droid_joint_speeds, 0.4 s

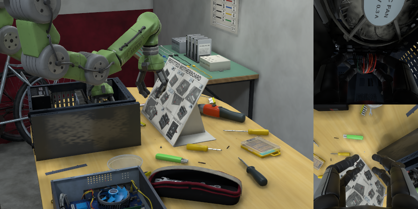R joints -17 8 50 56 116 150 3, 546 -67 243, 2 -3 -100, -66 75 -3, 29, tips 19 -23 147, 18 23 147, -18 23 147, -18 -23 147. L joints 17 6 38 39 163 120 -74, 494 219 65, -11 -45 -89, 96 -27 2, 45, tips 18 28 146, 18 -33 146, -18 -11 145, -18 8 144. Torso joints 791. Base. Camera -318 -1373 759, 53 78 -34, 83 -56 -2

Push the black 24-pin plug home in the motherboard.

[0.00, 0.00, 0.00, 0.00, 0.00, 0.00, 0.00, 0.76, 0.000, 0.000, 0.000, 0.000, 0.000, 0.000, 0.000, 0.000, 0.000, 0.000, 0.000, 0.000, -0.03, 0.02, -0.02, 0.00, 0.02, -0.02, 0.04, 0.76, 0.000, 0.000, 0.000, 0.000, 0.000, 0.000, 0.000, 0.000, 0.000, 0.000, 0.000, 0.000, 0.000, 0.000, 0.001, 0.003]
